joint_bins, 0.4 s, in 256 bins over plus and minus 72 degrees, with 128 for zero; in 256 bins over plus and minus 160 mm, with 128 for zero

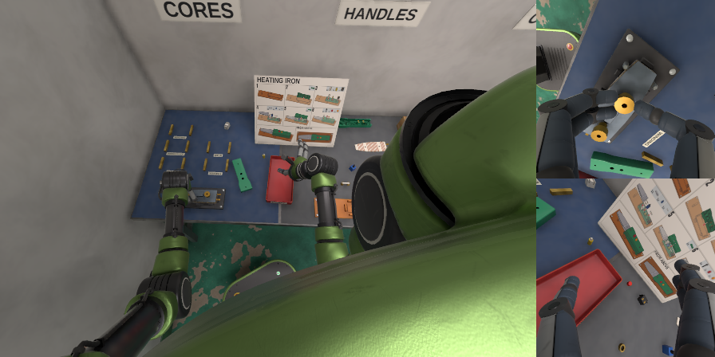R joints 28 -17 112 30 -78 18, 480 -350 151, 78 -25 -58, 19 -77 60, 126, tips 0 -75 146, 12 74 147, -12 74 147. L joints -18 12 72 -13 -49 -159, 576 78 49, -4 0 -100, 100 -3 -4, 19, tips 0 18 129, 12 -18 130, -12 -18 131. Torso joints 750. Base. Head -28 63. Camera 88 -31 945, 39 -21 -89, -48 -88 0

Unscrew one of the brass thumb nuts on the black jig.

128 128 128 128 128 128 255 128 128 128 128 128 128 128 128 128 125 129 126 111 121 158 30 128 127 128 128 129 128 128 129 127 128 128 128 128 128 128
